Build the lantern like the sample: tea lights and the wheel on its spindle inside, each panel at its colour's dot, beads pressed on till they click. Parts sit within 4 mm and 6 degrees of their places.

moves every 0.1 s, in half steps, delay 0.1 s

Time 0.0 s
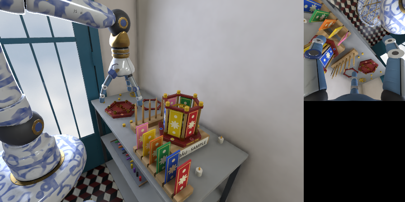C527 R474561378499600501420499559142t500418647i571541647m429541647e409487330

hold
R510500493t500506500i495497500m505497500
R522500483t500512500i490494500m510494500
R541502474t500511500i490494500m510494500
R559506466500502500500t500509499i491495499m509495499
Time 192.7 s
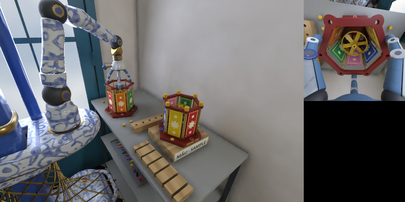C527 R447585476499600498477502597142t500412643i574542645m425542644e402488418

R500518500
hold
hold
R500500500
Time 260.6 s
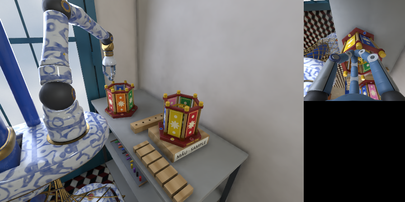C527 R432580489499600499600501507000t500493647i506504648m494504647e408488417

R503518500t500510495i488493492m511493493
R500522500t500504498i494497497m505497497
R499526498i495497497
R499530498t500507496i492496495m508496495
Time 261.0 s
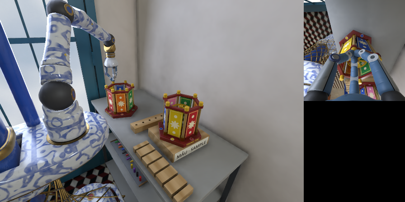C527 R433583491499600501600501507000t500493647i506503647m494503647e408489420

Ri492496496m508496496
R500524500i491495496
R502504499
R500484497
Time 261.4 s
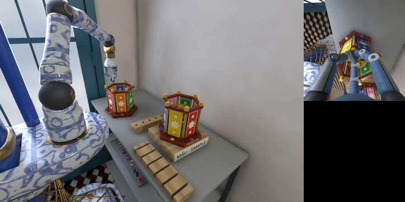C527 R432583491499600501600500507000t500492647i506503646m494503646e408489420

R500480500t500508496m509495495
Rt500509496i489494494m511494494
R502498499t500510496i488493493m512493494
Rt500511495i487493492m513493493
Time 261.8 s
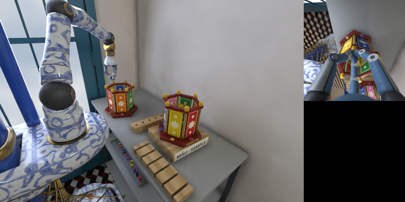C527 R432580491499600500600501507000t500493647i506503647m494503647e408489419

R499498498
R495494496500504500500t500503497i494497495m505497495
R490488493500508500500t500489499i508504499m492504499
R482476486500514500500t500480499i517510499m482510499
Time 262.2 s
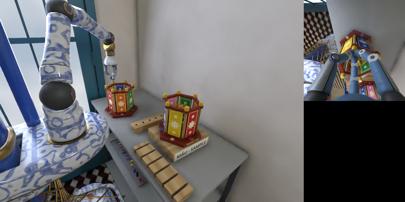C527 R432580491499600500600501506000t500493647i506504647m494504647e408488418

R474466482500520500500t500481500i517510500
R466458475500522500500m488507501e480482467
R464454475500520500500e482480463
R465458476500516500500
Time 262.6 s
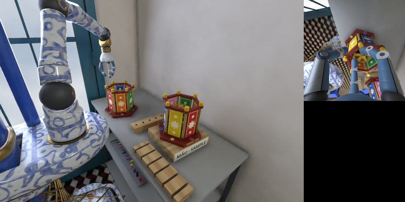C527 R427573487499600501600501492036t500473646i522513646m478513646e405485412

R474466479497510500500
R482476486497506500500
R487484492500504500500
R492492496
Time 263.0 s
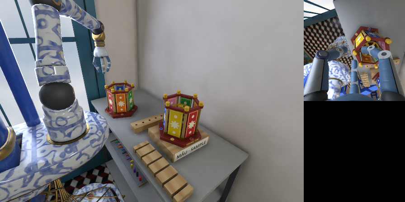C527 R420565482500600500599500483040t500472646i524514646m476514647e404481405

hold
hold
hold
hold
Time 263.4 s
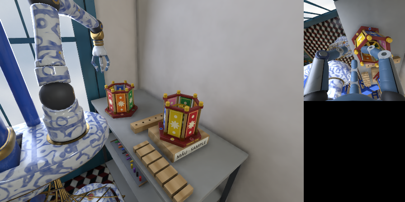C527 R419564482500600501598501482040t500472646i524514646m476514647e404481404

hold
hold
hold
hold
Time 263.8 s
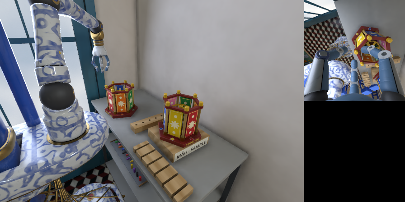C527 R419564482499600500598501482040t500472646i524514646m476514647e404481404

hold
hold
hold
hold
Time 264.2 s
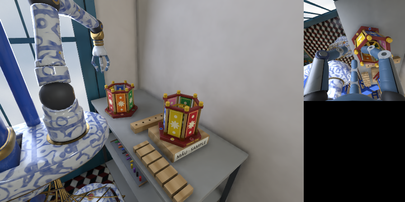C527 R419564482499600500598501482040t500472646i524514646m476514647e404481404

done
